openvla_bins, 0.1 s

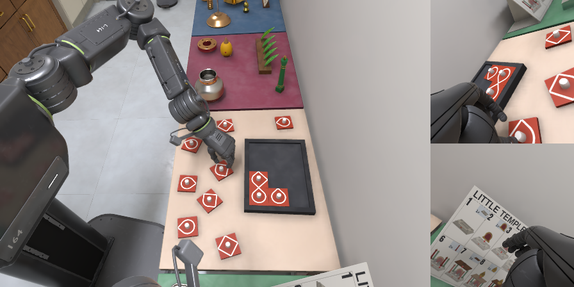R 54 255 337, 7 59 80, 97 14 -18, 81, tips 13 -10 103, 18 89 104, 3 90 105, -11 90 102, -24 88 86. L 20 56 776, 7 59 80, -87 -35 34, 13, tips 12 -21 105, 13 -58 105, 5 -37 61, -8 -33 55, -18 -33 49. Base. Camera 703, -7 -59 -80

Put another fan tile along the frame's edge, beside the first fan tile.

128 128 128 128 128 128 255 128 128 128 128 128 128 128 128 128 128 128 128 128 128 128 128 128 128 128 128 128 42 128 128 128 128 128 128 128 128 128 128 128 128 128 129 129 128 128 128
